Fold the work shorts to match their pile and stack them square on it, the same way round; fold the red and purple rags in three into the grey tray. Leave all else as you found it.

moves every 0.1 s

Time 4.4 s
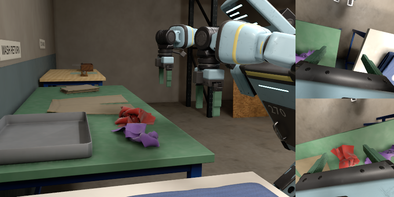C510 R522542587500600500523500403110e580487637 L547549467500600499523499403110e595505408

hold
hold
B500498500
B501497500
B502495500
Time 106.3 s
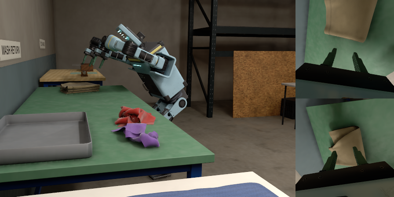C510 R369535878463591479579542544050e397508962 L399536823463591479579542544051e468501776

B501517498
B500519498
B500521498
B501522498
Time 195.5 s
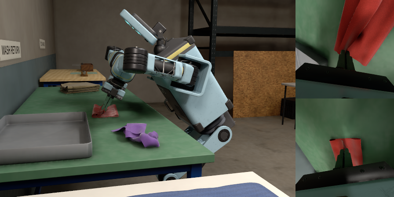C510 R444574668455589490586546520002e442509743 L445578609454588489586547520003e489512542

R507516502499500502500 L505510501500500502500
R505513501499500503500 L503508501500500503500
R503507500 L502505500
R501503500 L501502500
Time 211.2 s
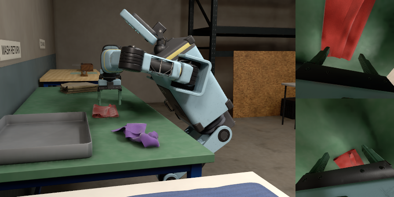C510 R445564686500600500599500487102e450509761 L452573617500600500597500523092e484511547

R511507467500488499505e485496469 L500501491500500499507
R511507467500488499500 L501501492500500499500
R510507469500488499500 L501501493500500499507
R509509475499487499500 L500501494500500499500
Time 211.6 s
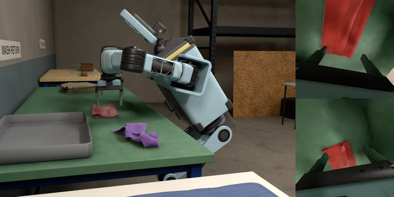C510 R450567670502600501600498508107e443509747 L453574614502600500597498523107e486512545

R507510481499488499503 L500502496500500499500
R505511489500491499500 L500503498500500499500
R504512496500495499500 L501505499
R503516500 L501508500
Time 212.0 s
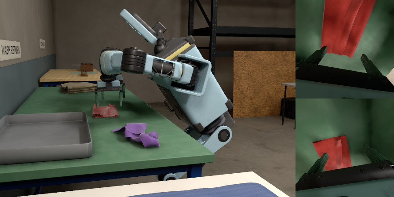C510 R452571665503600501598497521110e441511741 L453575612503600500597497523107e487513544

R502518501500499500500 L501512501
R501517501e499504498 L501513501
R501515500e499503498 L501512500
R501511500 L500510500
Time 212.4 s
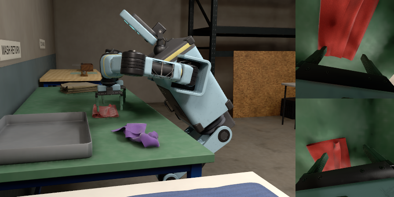C510 R453579665503600501597497523110e440514740 L453580612504600500597496523107e486516544

R500509500 L500508500
R500509500 L500508500
R500508500 L500506500
R500505500 L500505500
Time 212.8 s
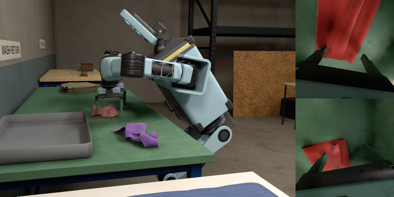C510 R453583665503600501597496523110e440516740 L453583612503600500597497523107e486518544

R500503500 L500503500
R500502500 L500502500
hold
hold
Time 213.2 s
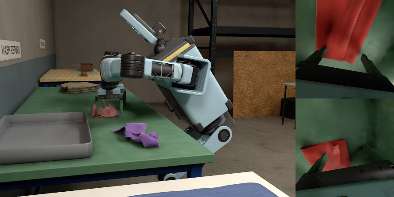C510 R453584665503600501597497523110e439517740 L453584612503600500597497523107e485518544

hold
R502500501 L502500501
R505500502 L504500501
R507499502 L506499502
R508499502 L506499502
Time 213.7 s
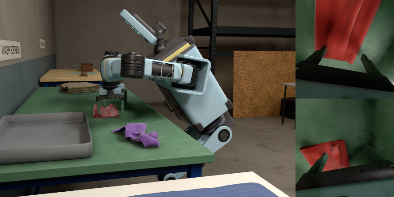C510 R454584666503600501597497523110e440517740 L454584613503600500597497523107e486518544

R507500502 L506500502501500500500
R506500501 L506500501e501497499
R505499501 L505499501
R504499501 L504498501
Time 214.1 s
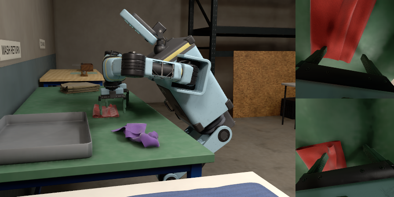C510 R457583666503600501597497523110e440517740 L457584613503600501597497523107e486517543

R504498501 L503497501
R503497501 L503496500
R503497501 L503496500
R503498500 L504495501
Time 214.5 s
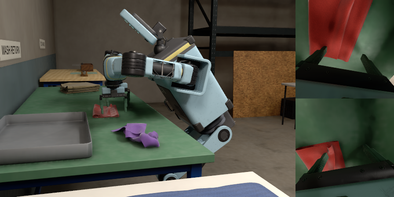C510 R459582667503600501597497523110e440516741 L459582614503600501597496523107e487517543

R504497500 L504495501
R504497501 L505495501
R503497501 L505496501
R502498501 L504497501
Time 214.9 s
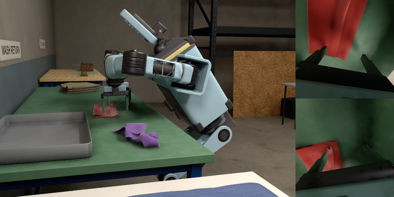C510 R460581667503600501597497523110e440515740 L461580614503600501597497523107e487515543

L502498501
hold
R500500500 L500500500
hold
hold
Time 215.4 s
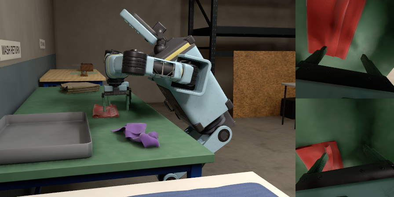C510 R460581667503600501597497523110e440515741 L461580614503600501597496523107e487515543

R498494499497500500489 L497495498501500501491
R496487498493500500477 L495490497503500502479
R495484498492500500500 L492486497504500503500
R494484497493500500488 L491486497504500503483
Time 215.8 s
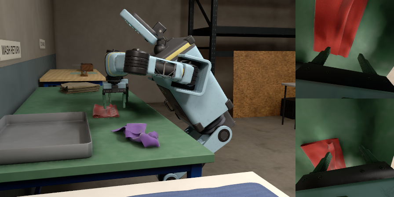C510 R459576666503600492597499523080e441515745 L458575613500600506597499523080e490514540

R492488495492500499500 L490490497505500503500
R491493494492500499489 L489494497506500502489
R491496491492500499500e502504509 L488496499507500502500
R490498487491500498489e502503506 L487497501509500502490
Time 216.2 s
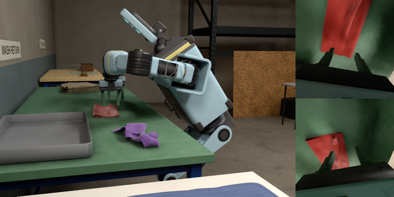C510 R455572663505598480597500523058e443516750 L454572613497599515597500523058e492515537

R489499483491500498500e500507502 L486499502510500503500e507509491
R489499480491500498489e498510498 L485500503510500503489e505509493
R489497475490500498500 L482497504510500503500e504508495
R489500474491500498490 L483499505510500502489e501510498
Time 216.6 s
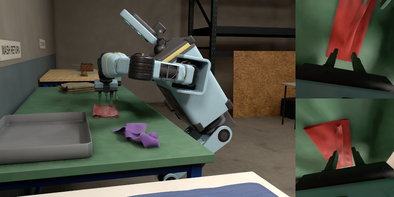C510 R450572654508594467597500523035e442519749 L447572614493595530597500523036e495519535

R489499473491500498500 L483499506510500502500e501511497
R490499472490500498489 L483499507511500503489e501510498
R491500472491500498500 L485500507510500503500
R491498471491500498489 L485498507510500503490
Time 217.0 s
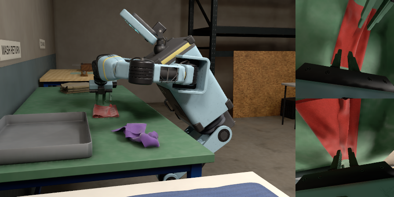C510 R446572642511588455597500523014e440523744 L440572617490589544597500523014e495523534

R492501474491500498500 L488501507510500502500
R493500476490500498492 L489500506510500502490
R496500479491501498500 L492499505510500502500
R498500481492500499500 L494500504509500502500
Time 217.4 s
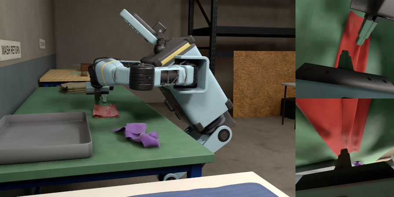C510 R443572632514581444597500523000e438529740 L436572620488582556597499523000e495529533

R498502484495500499500 L496502503505500502500
R499505485 L497504504
R500508486e497500485 L498507504
R501510486 L498510503
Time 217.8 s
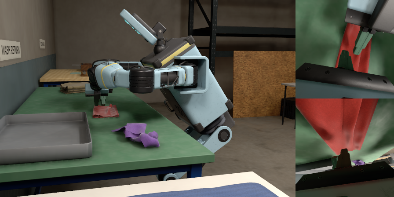C510 R443574625514580441597500523000e437531735 L435574621487580558597500522000e495531533

R500511487 L498510502
R500512489 L498509502
R501511492 L499509502
R501508494 L499508502
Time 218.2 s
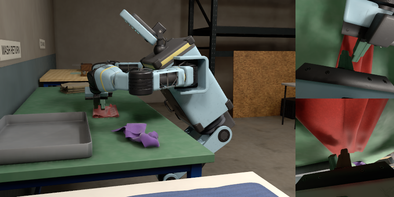C510 R443579621514580441597500523000e437533731 L434578622486580558597500523000e494533534

hold
R500501499 L500501500
hold
L500500500
R500501500
L500503500
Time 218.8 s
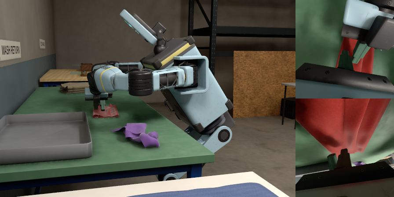C510 R443580620514580441597500523000e437534730 L434579622486580558597500523000e494534534

R501502501 L501505500
R502503501 L501507500
R502503501 L501507501e501499499
R502502501 L501507501
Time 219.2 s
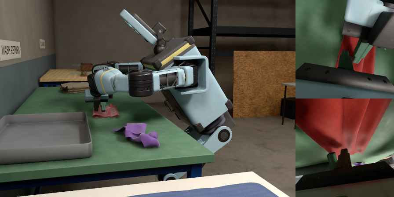C510 R444581621514580441597500523000e437534730 L434581622486580558597500523000e494534534

R501502500501500501500 L501505501
R501502500 L501504500
R500500500500500500500
hold
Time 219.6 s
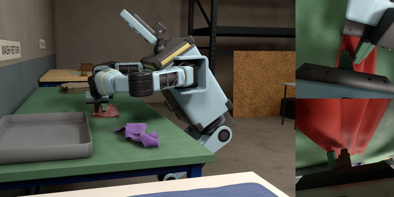C510 R444581621514580442597500523000e437534730 L434583622486580558597500523000e494535534

R500500500
hold
L500501500
L500503500
L500505500
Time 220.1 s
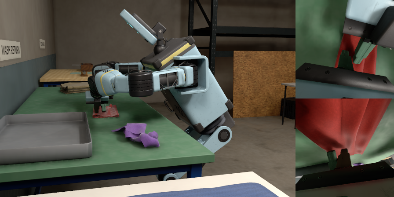C510 R444581621514580442597500523000e437534730 L434583622486580558597500523000e494535534

L500505500
L500504500
L500504500
hold
hold
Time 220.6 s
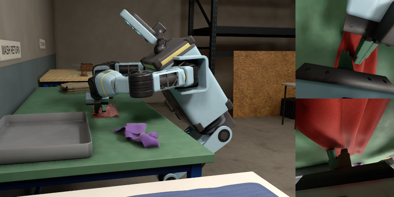C510 R444581621514580442597500523000e437534730 L434585623486580559597500523000e495536534

L500505500
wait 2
R499501500
hold
R499502500 L500504500
hold
R500502500
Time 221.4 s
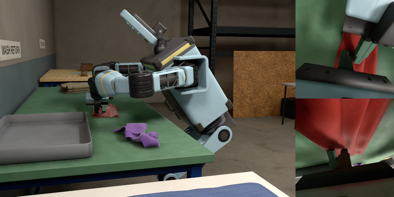C510 R444582621514580442597500523000e437535730 L434585623486580559597500523000e495536534

hold
R500502500
hold
R499502500
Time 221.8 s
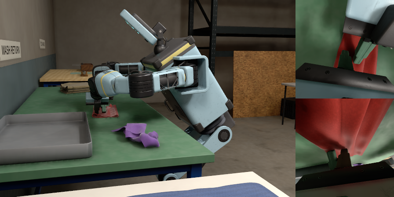C510 R444582621514580442597500523000e437535730 L434585623486580559597500523000e495536534

hold
R501502500
R504502501
R506502501
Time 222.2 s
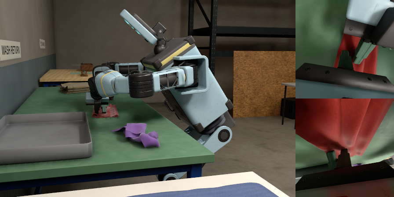C510 R445583621514580441597500523000e437535730 L434585623486580559597500523000e495536534

R506502502
R507501502
R507501502
R507502501
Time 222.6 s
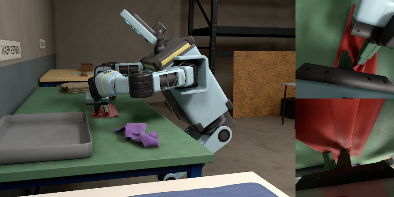C510 R448583622513580441597500523000e437535731 L435585623486580559597500522000e495536534

R507501501
R507501501
R507501501
R507501502
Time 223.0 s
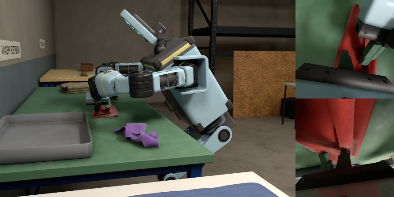C510 R451583622513580441597500523000e437535731 L435585623486580559597500522000e495536534

R507501502
R506501501
R506501501
R505501501
